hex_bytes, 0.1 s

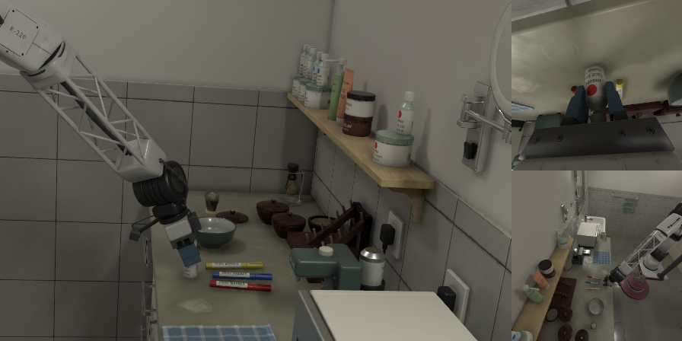R -89 661 1574, 42 90 7, -16 0 99, 30. Camera 713, 2 27 96, 100 -9 0

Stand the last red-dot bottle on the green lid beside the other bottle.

800800800800800800BD4
